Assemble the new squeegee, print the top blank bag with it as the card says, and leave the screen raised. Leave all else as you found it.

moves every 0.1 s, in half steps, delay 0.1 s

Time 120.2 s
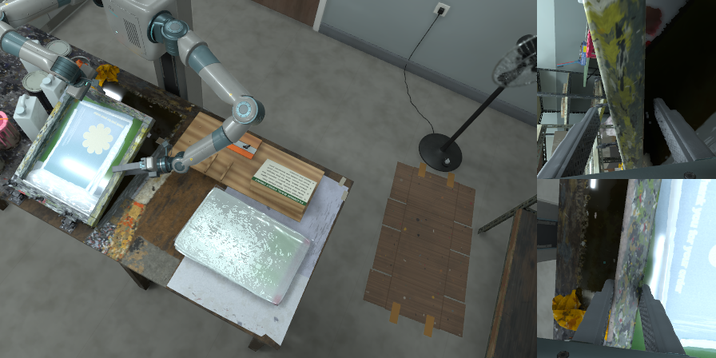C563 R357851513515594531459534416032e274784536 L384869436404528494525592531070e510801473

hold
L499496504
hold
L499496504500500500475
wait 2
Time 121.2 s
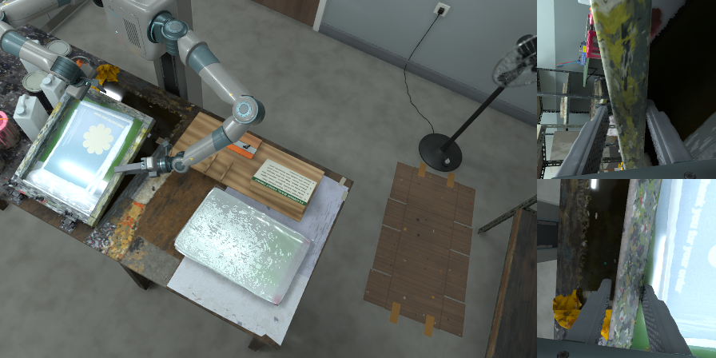C563 R357850513515594531459535416065e275783536 L384870437404528494525592532047e510801473

hold
hold
R494478498
R490442490
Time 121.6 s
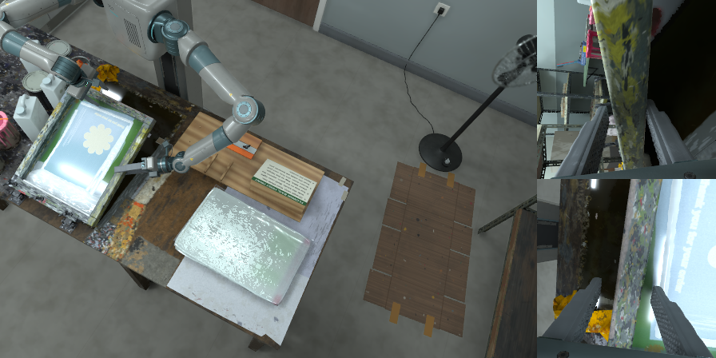C563 R357850513515594531459534416065e275783536 L384870437404528494525592531047e510801473

R494424505
R504436537
R515462573
R522480602e482474519
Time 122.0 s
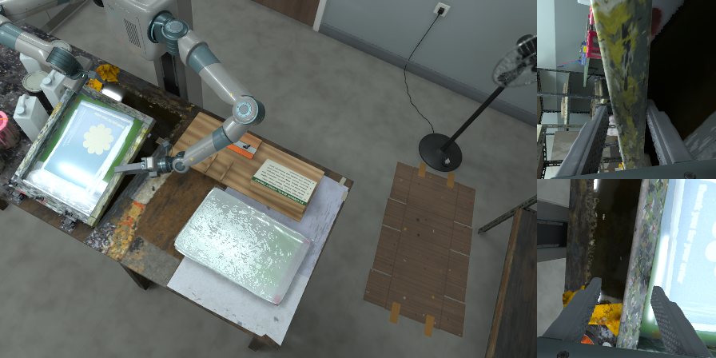C563 R357839517515594531459534416065e274777538 L384870437404528494525592531047e510801473

R528490616 L497484498506500499500
R530494622 L493468488511502498500
R526488622 L487450477520502499500e490486490
R518478619 L480434465526502498500e484484484
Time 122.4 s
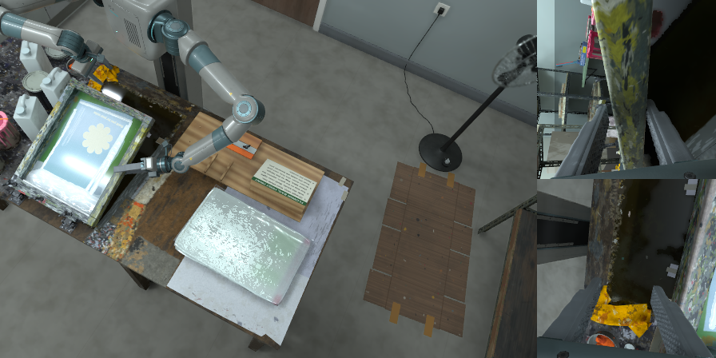C563 R362838537514594530459533415065e271772541 L383866435404529496526590536047e510799472

R503460609 L473426450534502496500e476482479
R488440599 L467418439539504495500e462480467
R482444572 L464420429544502496500e450476456
R487462544 L459422421543500498500e436472452
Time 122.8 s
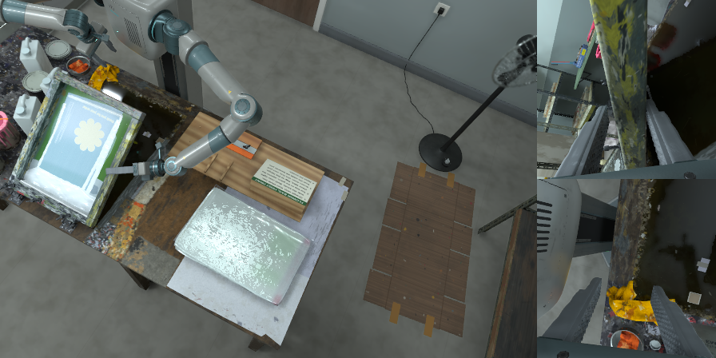C563 R362830553514594530459533415065e268765547 L379854427405530505528579554047e505796468

L457430417544496499500e428466449
L458436413544494499500e424466448
L456444412546492497500e417470448
R499498502 L454452408544490496500
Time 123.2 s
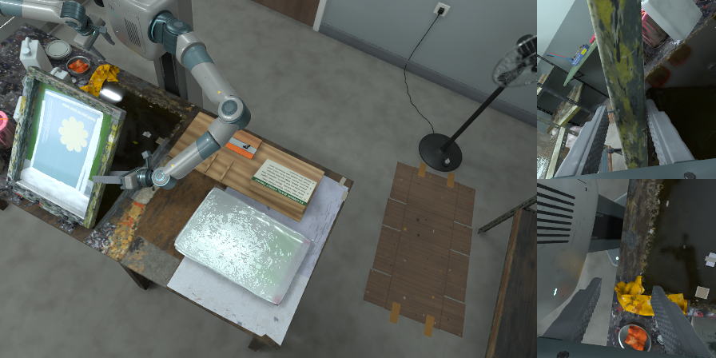C563 R361828555514594531459534415065e268764548 L372843413405529513529562573047e493790460

L452464407544490496500
L451474406544488496500e402506452
L451486406544484496500e401512457
L454496408543482493503
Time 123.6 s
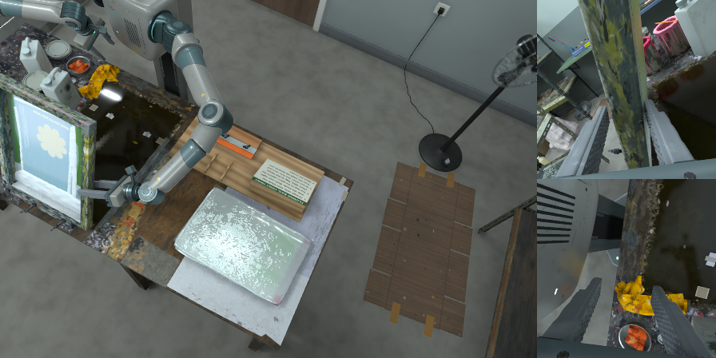C563 R361828555514594531459534415065e268764548 L365838398405528516526539588046e477789451

L456506409542478492500
L455512414540478488500
L457518417538476487500
L459526421537476484500
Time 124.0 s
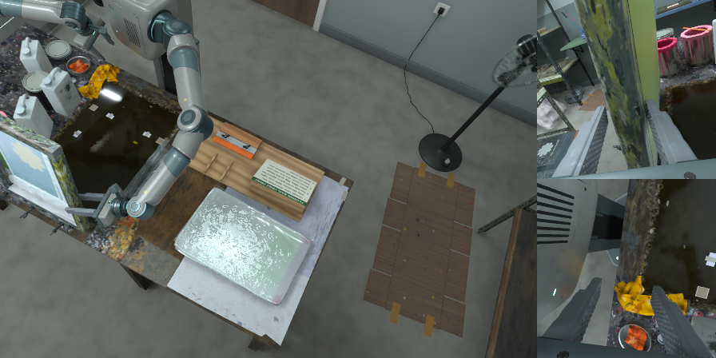C563 R361828555514594531459534416065e268763547 L357839383405530512517515597049e460791446

L464528432535478485500
L471528444529482486500
L478520461522486489503
L486516478516490491525
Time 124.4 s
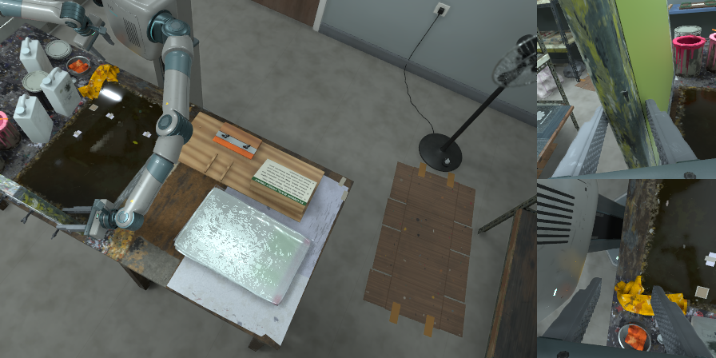C563 R361828555515594531459534416065e268763547 L352844371407536508507495600053e443796444

L492506490509494494500
hold
L517490500501498498500
L549478499
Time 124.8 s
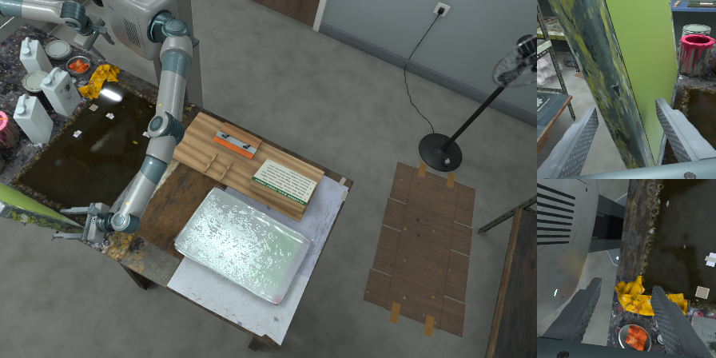C563 R361828555515594531459534415065e268763547 L351846370408538508504491599075e440797443

L579464498
Re496504502 L592460500e555496504
L575466500
L545480502
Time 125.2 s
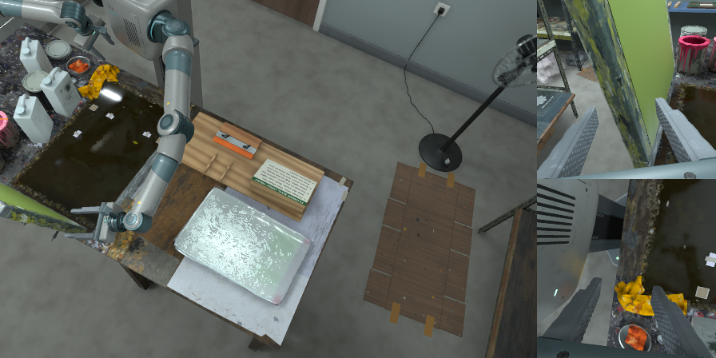C563 R361828555515594531459534416065e268763547 L365840368408538507503491600075e451794444

hold
hold
hold
hold
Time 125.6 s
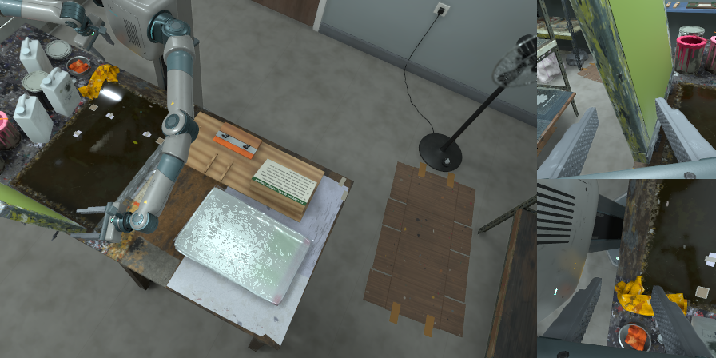C563 R361828555515594531459534416065e268763548 L367839368408538507504491599075e452794444

hold
L527496504
L550496501
L573496499
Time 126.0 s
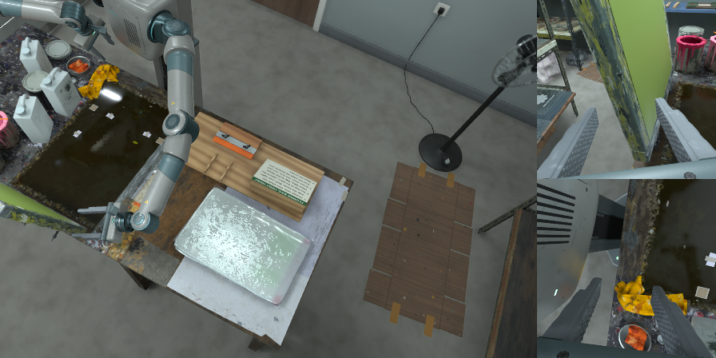C563 R361828555515594531459534416065e268763548 L371839368408538507504491599075e454795445

L579500505498502499472
L587514528497510491500
L596532554496520481500
L605544574495528472500
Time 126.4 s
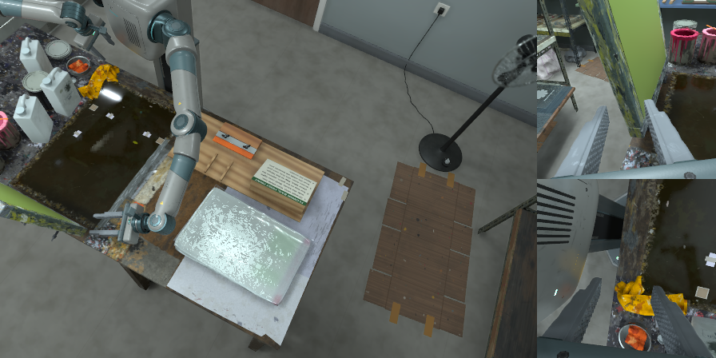C563 R361828555515594531459534416065e268763548 L386842371410542511508492599047e461794446

L612550581494532469500
L613548579494532469500e550494515
L615550576494532469500e551502518
L618546568491532470500
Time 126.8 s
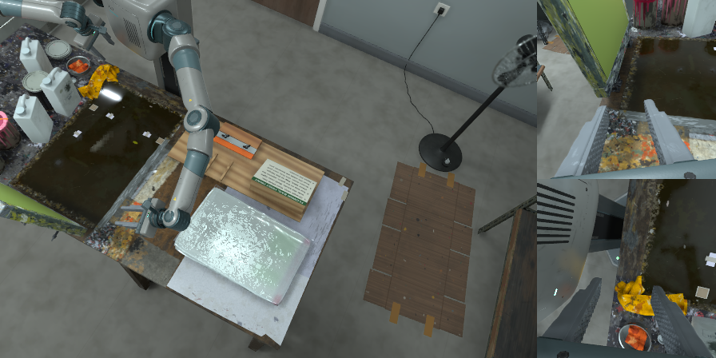C563 R361828555515594531459534416065e268763548 L405851384422558524524493597047e472792450

L623546565490532469500
L625542559489532470500e540496515
L628540554487532469500e542496519
L631538546486532471500
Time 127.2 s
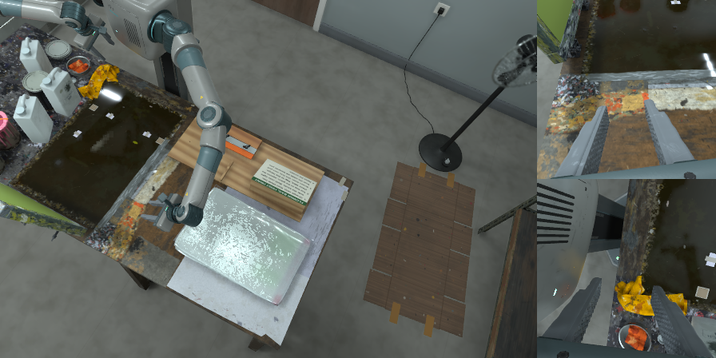C563 R361828555515594531459534416065e268763548 L426859393439572533541493591047e482791454

L633536540486532471500
L634532534483534472500e538502519
L636530528482534473500e539504522
L637528519479534474500
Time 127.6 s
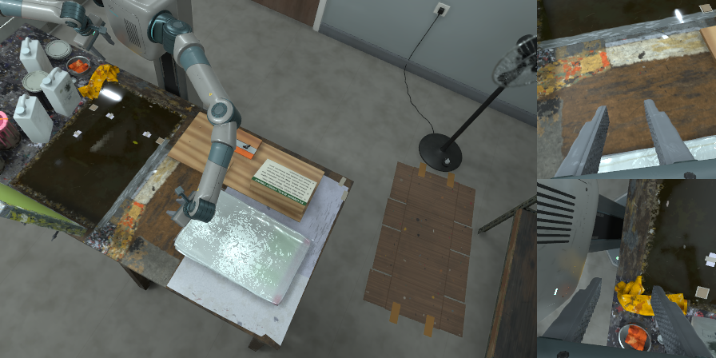C563 R361828555515594531459534416065e268763548 L450865399458584535557494582047e491790458

L639526513479532474500
L640522504476534474500
L640520497475534473500
L640518489473536476500
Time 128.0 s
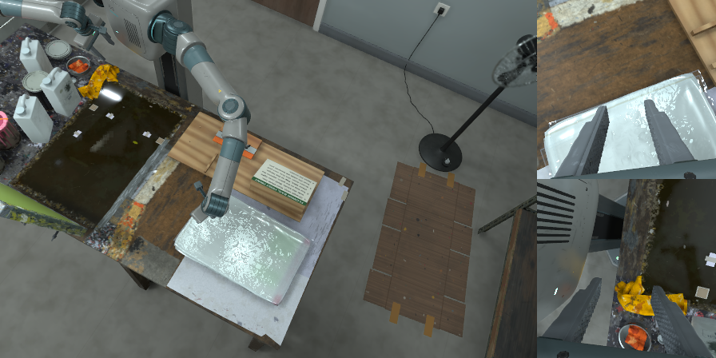C563 R361828555515594531459534416065e268763548 L474870400478593529571495570047e499790463

L639518481471536475500
L637518473469538479500
L634518463466538479500
L633518455463540480500
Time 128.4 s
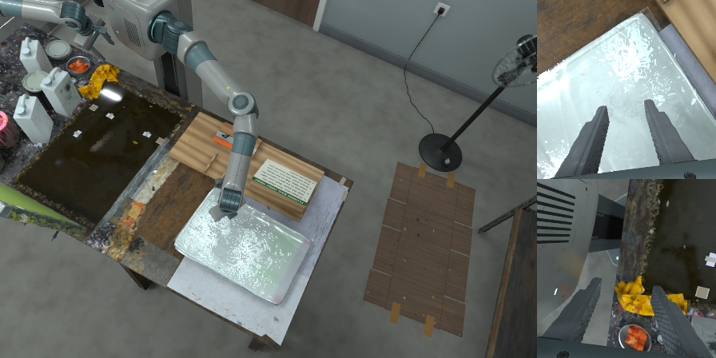C563 R361828555515594531459534416065e267764548 L498874395495599515584496554047e506792469

L628518447460542480500
L625514438456546482500
L619510429450550485500
L608500416442556489500
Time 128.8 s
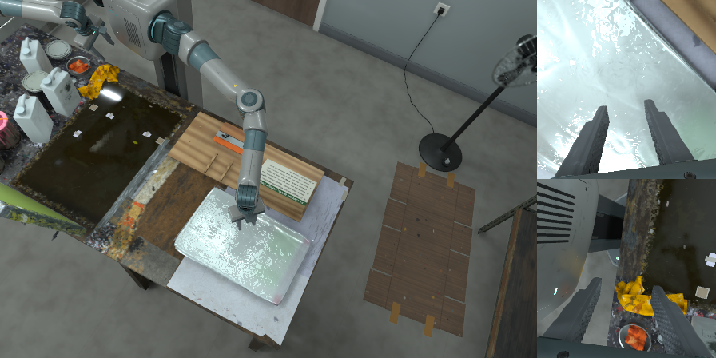C563 R361828555515594531459534416065e267764548 L520877384506599490595497530047e513795475

L595490410437560493500
L574476417438558499500
L553468430443552502500
L536464444448546506500
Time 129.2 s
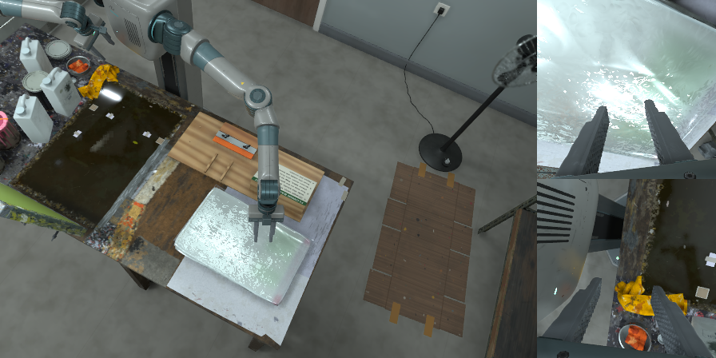C563 R361828555515594531459534416065e267764548 L534875370498590456600500496047e519798482

L519464458457540507500
L512466472464532507500
L505468479468528507500
L502470482471528507500
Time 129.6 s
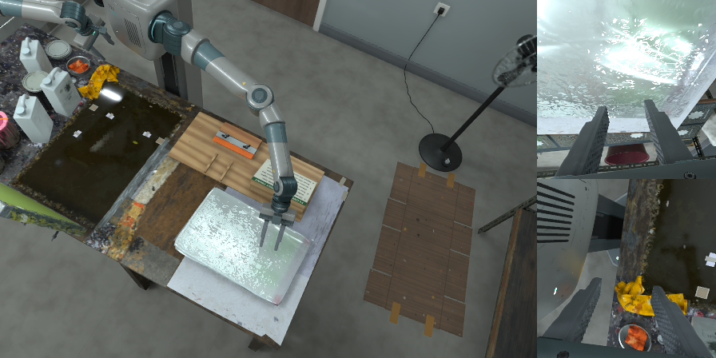C563 R361828555515594531459534416065e267764548 L537870364483577439597501475047e520798484

L500472486475524505500
L500476490482516502500
hold
hold
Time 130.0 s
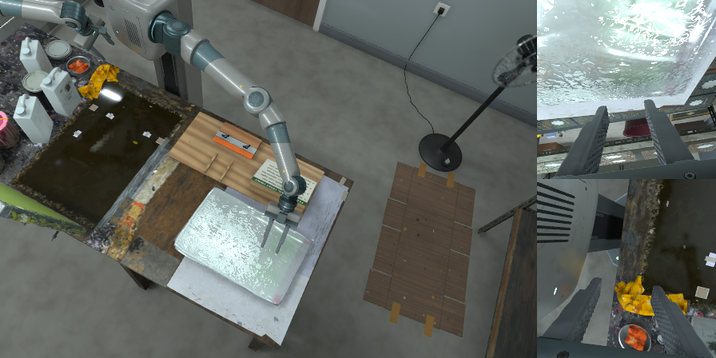C563 R361828555515594531459534416065e267764548 L537867361475570433593500464047e518799481

hold
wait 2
L497496505
L494494505
hold
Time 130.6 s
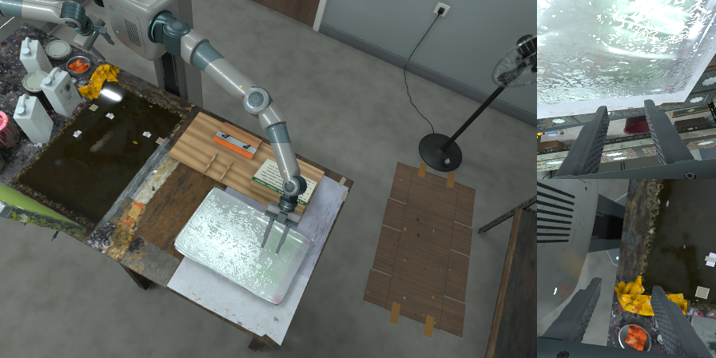C563 R361828555515594531459534416065e267764548 L537867361475569433593500464047e519799481

hold
hold
hold
L497528505
L497562505
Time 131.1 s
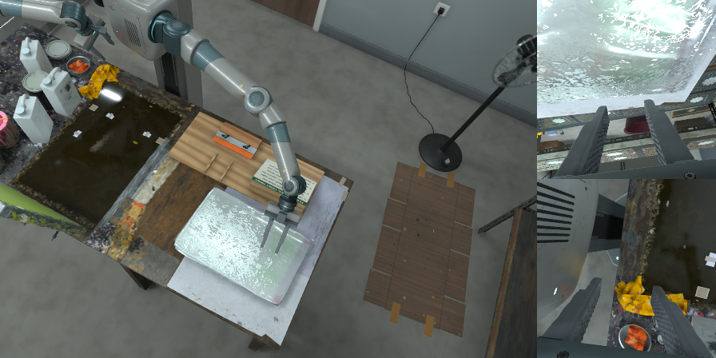C563 R361828555515594531459534416065e267764548 L537867361474569433593500464047e519799481

L497586505
L498590503500500500500
L498574503
L498554503
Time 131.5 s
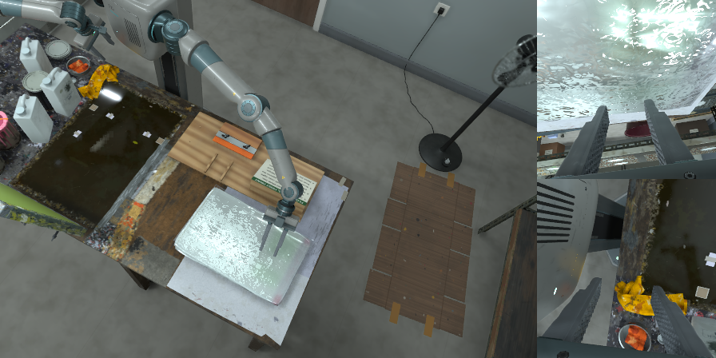C563 R361828555515594531459534416065e267764548 L537881361474570433593500464047e511806474

L497534505
L497520505
L497512505
L497508505
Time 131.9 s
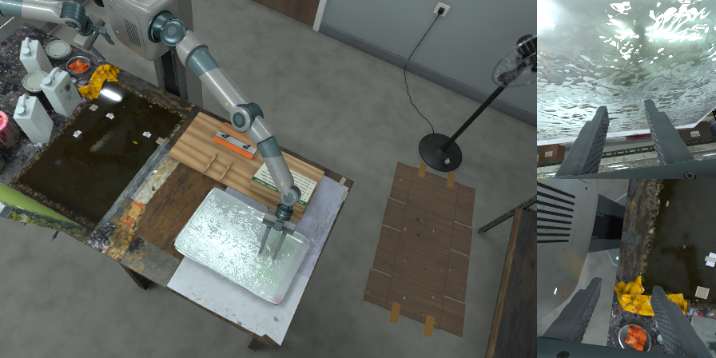C563 R361828555515594531459534416065e267764548 L537888361474569433593500464047e508812472

L497506505
L497504505
hold
L498506503
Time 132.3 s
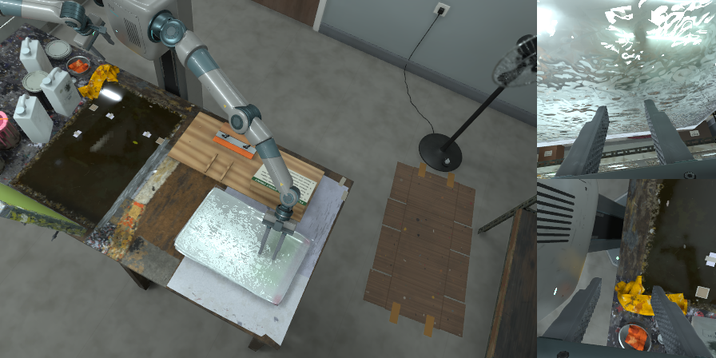C563 R361828555515594531459534416065e267764548 L536889361474569432593500464047e507813472

hold
hold
hold
hold
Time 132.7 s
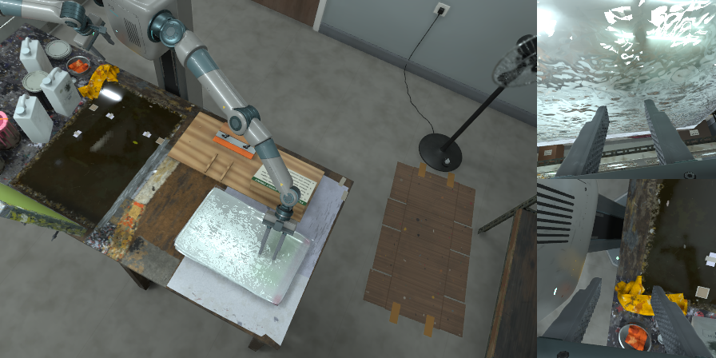C563 R361828555515594531459534416065e268764548 L537889361474569432593500464047e506815471

L497504505
hold
L497502505
hold
hold
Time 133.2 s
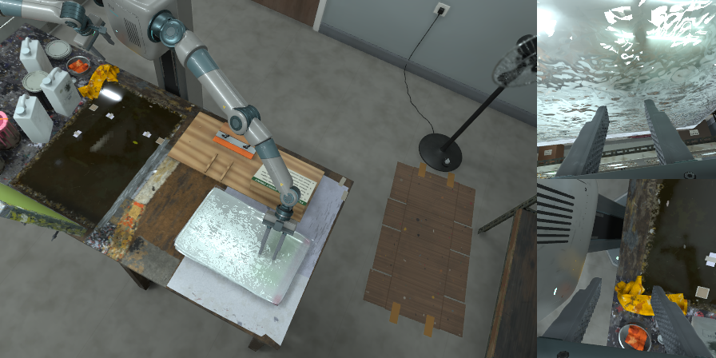C563 R361828555515594531459534416065e268764548 L537889361474569432593500464047e507814471

hold
L497502505501500498497
hold
L497502505501500498497
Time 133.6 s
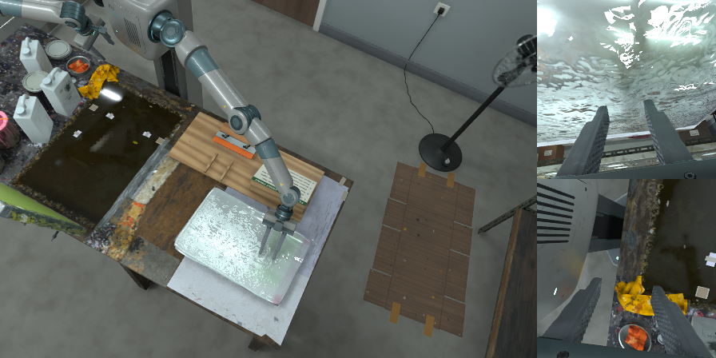C563 R361828555515594531459534416065e268764548 L537889361474569432593500464044e507813472

hold
L497502505503500499497
hold
L497502505500500500497
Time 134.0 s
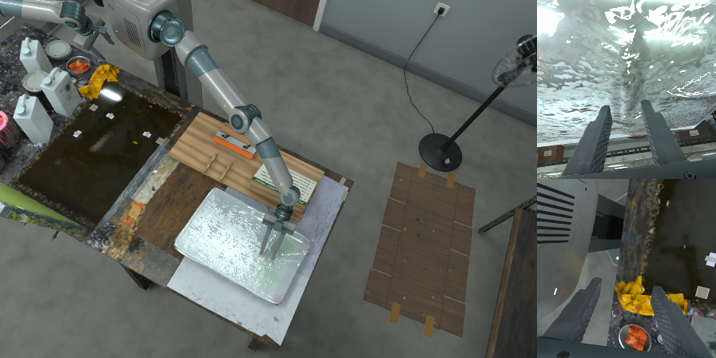C563 R361828555515594531459534416065e268764548 L536889361474569432593500464039e507813472

hold
L497502505500500500497
hold
L497502505503500499497
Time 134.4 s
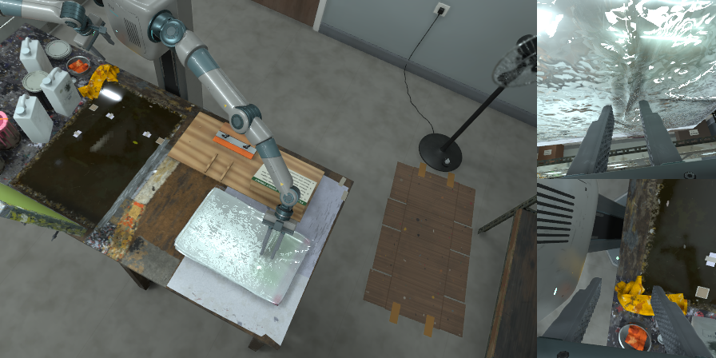C563 R361828555515594531459534416065e268764548 L537889361474569432593500465033e507813472

hold
L497502505501500498497
hold
L497502505501500498497
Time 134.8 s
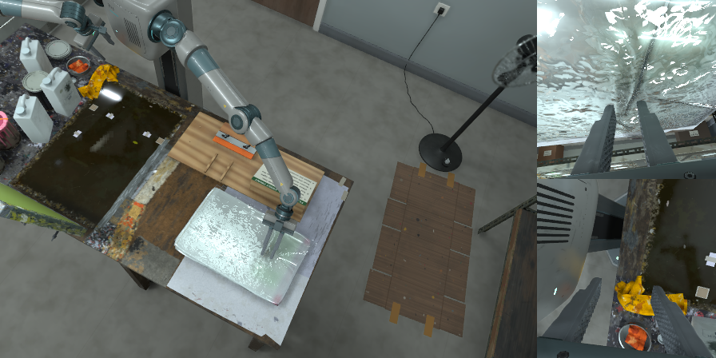C563 R361828555515594531459534416065e268764548 L537889361474569432594500465028e508812472

hold
L498502503503502499497
hold
L495502504500500500497
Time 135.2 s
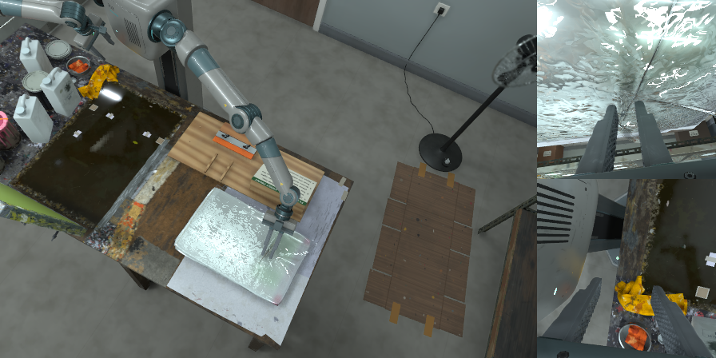C563 R361828555515594531459534416065e267764548 L537889361474569432593500464023e506815471

L495502504500500500500
L495502507500500500497
hold
L497502505501500498497
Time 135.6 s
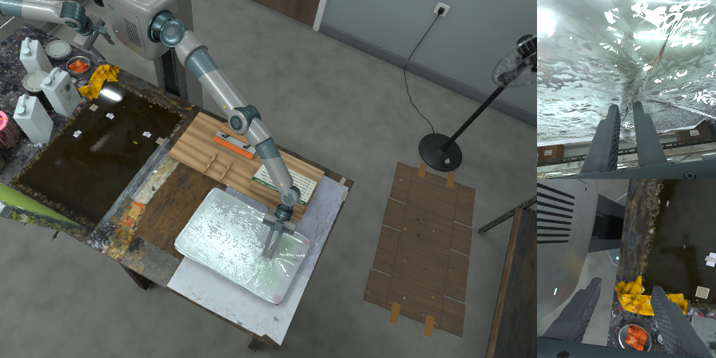C563 R361828555515594531459534416065e268764548 L537889361474569432593500464017e507814472

hold
L497502505501500498497
hold
L497502505503500499497
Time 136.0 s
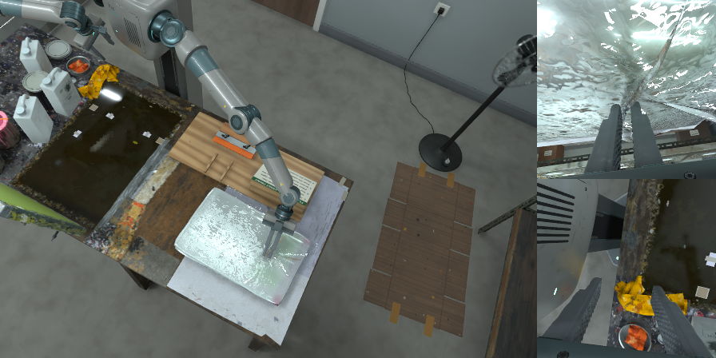C563 R361828555515594531459534416065e268764548 L537889361474569432593500464012e507813472

hold
L498502503501500498497
L497502505500500500500
L495502504500500500497
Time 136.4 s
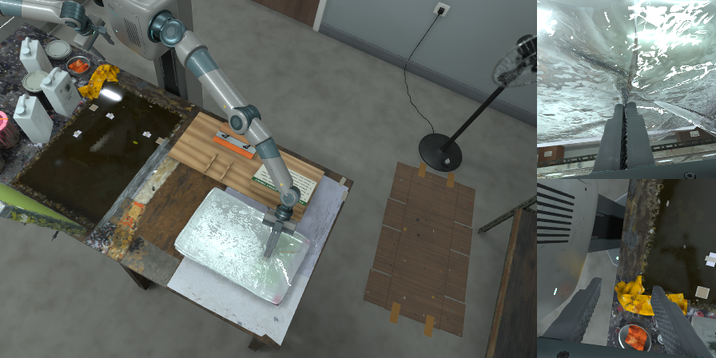C563 R361828555515594531459534416065e268764548 L537889361474569432593500464002e507813472

hold
hold
L497502505503500499508
hold
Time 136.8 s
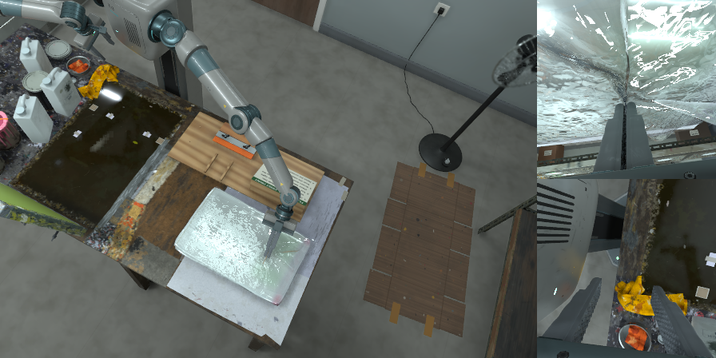C563 R361828555515594531459534416065e268764548 L537889361474569432593500464002e507813472

hold
hold
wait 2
L495490504
L495478504
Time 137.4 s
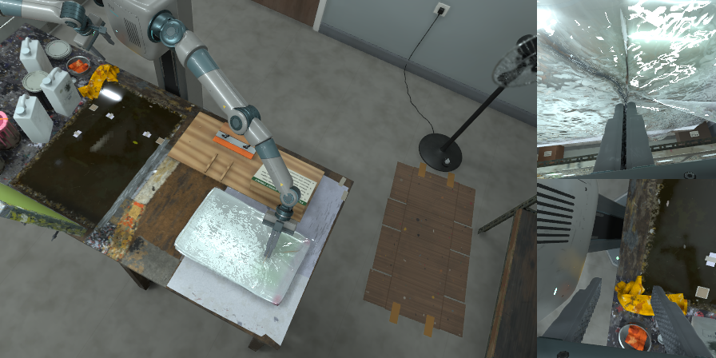C563 R361828555515594531459534416065e268764548 L537889361474569433593500464002e507813471

L495456504
L497438508
L488428514
L478428521
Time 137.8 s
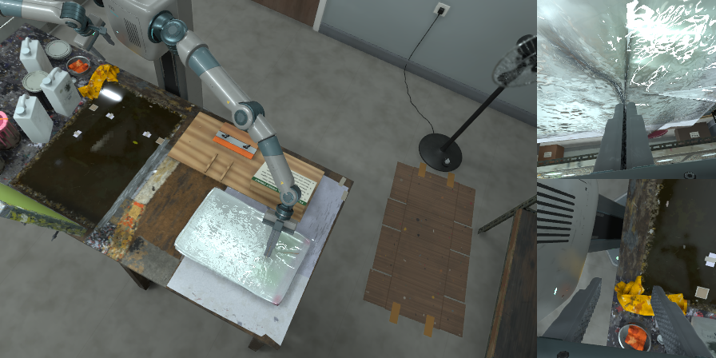C563 R361828555515594531459534416065e267764548 L536883361475570433594500465002e513804476

L469428525
Re502504497 L464418528e563468574
L460408531
L456396536
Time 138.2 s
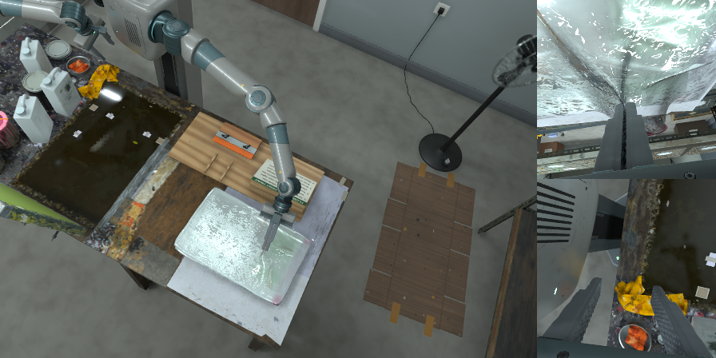C563 R361828555515594531459534416065e267764548 L532872364474570433594501465002e524798488

L449376535498502499500
L446374536497506501500
L445388538497508501500
L440398539499512502500
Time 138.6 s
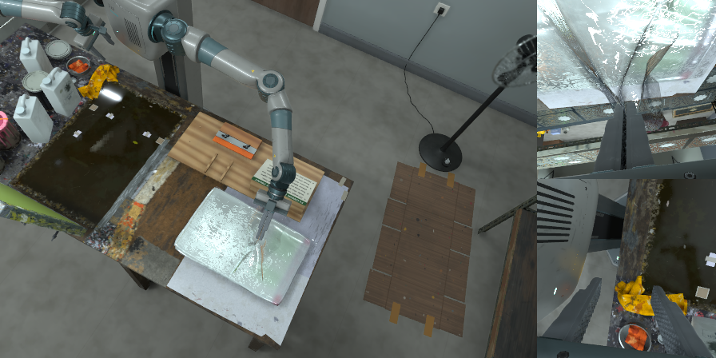C563 R361828556515594531459534416065e267764548 L524853370474570433593500463002e531791500

L433400544500516500500
L426400549499522502500e515488535
L422398551499524502500e512492525
L421398552499526502500e508492520
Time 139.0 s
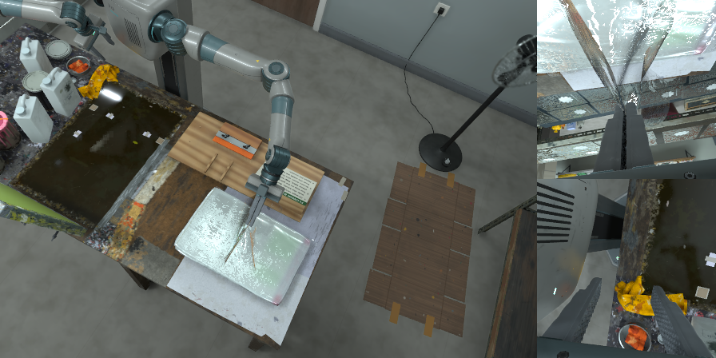C563 R361828555515594531459534416065e267764548 L512836377468569436589500455002e534788507

L418398553500526500500e505492511
L418402553500526500500
L417400555502526501500
L417406555502528501500
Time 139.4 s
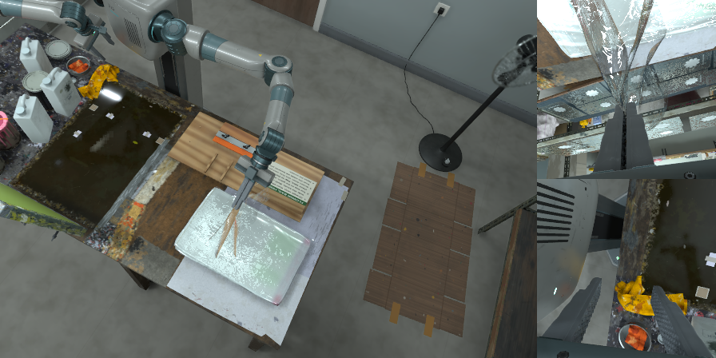C563 R361828555515594531459534416065e267764548 L498819386459569441582499442002e535786509

L414412558501528503500
L411424560499530502500
L407434565499530502500e494506484
L402446569500534500500
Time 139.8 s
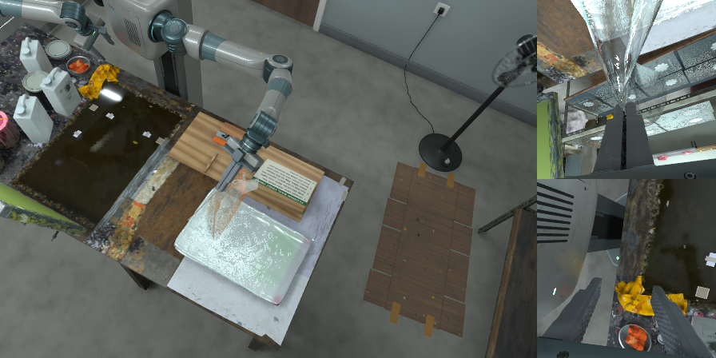C563 R361828555515594531459534416065e267764548 L484805395449569449571500430002e535785509

L398458571500534500500
L393474575500536500500
L390486580502536501500
L388494583501538503500
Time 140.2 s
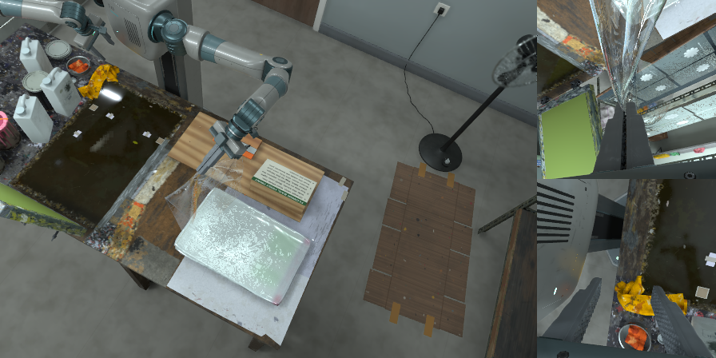C563 R361828555515594531459534416065e267764548 L466799407441570460556499417002e534786507

L386498585501538503500
L386502585499540502500
L386502585500538500500
L386502585500538500500
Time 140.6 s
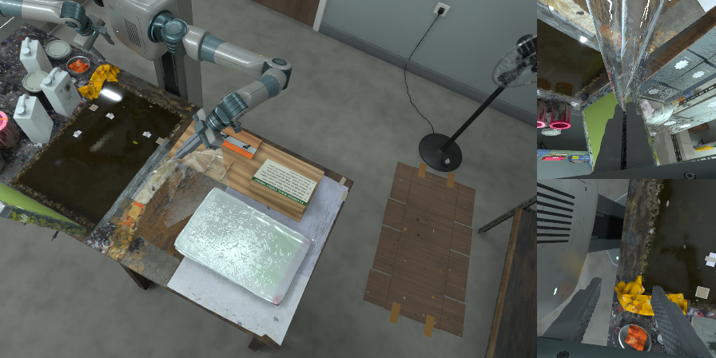C563 R361828555515594531459534416065e267764548 L447799421433569474536499407002e533786504

L388502586502538501500e477514453
L393502586502538501500
L394502588502538501500
L397504590500536500500
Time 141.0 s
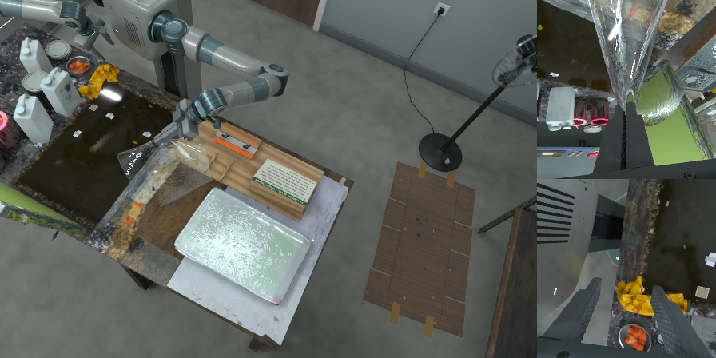C563 R361828555515594531459534416065e267764548 L428800435429569490514500401002e529788496

L401504592500534500500
L407506594500532500500
L410506596502532501500
L415508597501530503500
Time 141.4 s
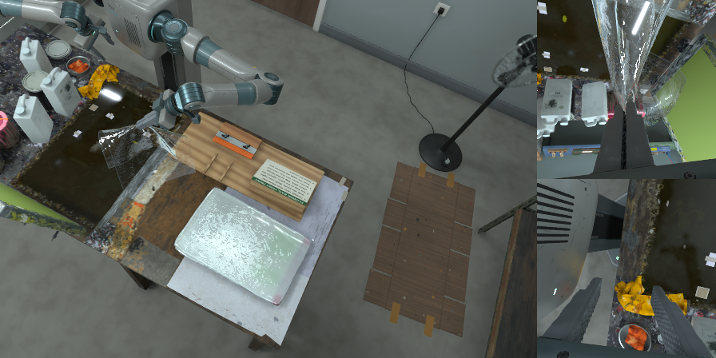C563 R361828555515594531459534416065e268764548 L411801450428570504494500400002e523790487

L416508598501528503500
L419508597500528500500
L423508595500526500500
L432506582500522500500
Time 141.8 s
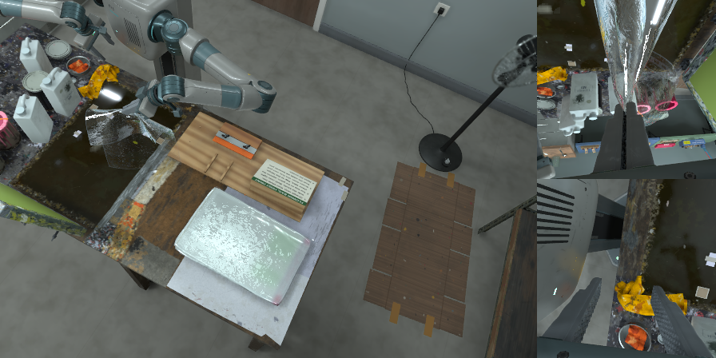C563 R361828555514594531459534416065e268764548 L396803467430569516477500403002e515792478

L442504567502514501500e454506457
L452500552502508501500e462502464
L461498539e469498471
L476498525
